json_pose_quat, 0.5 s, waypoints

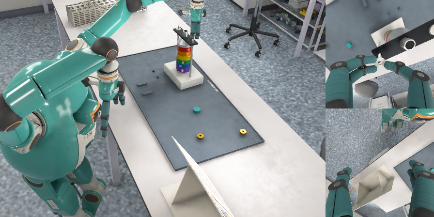R 320 -192 367, 0 0 -100, 1 100 0, 126, tips 0 -75 146, 12 74 147, -12 74 147. L 488 496 287, -2 0 -100, -14 99 1, 14, tips 0 18 130, 12 -14 131, -12 -13 131. Base. Camera 630 -973 1108, -14 74 -65, 98 20 1
{"right": {"position": [0.320, -0.192, 0.367], "rotation": [0.002, 0.003, 1.000, 0.000], "gripper": 0.126, "thumb": [0.000, -0.075, 0.146], "index": [0.012, 0.074, 0.147], "middle": [-0.012, 0.074, 0.147]}, "left": {"position": [0.488, 0.496, 0.287], "rotation": [0.008, 0.070, -0.997, -0.002], "gripper": 0.014, "thumb": [0.000, 0.018, 0.130], "index": [0.012, -0.014, 0.131], "middle": [-0.012, -0.013, 0.131]}, "base": [0.000, 0.000, 0.000]}

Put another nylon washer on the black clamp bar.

{"right": {"position": [0.319, -0.191, 0.367]}, "left": {"position": [0.484, 0.495, 0.274], "rotation": [0.004, 0.071, -0.997, 0.004], "gripper": 0.000, "thumb": [0.000, 0.014, 0.128], "index": [0.012, -0.011, 0.129], "middle": [-0.012, -0.009, 0.129]}}
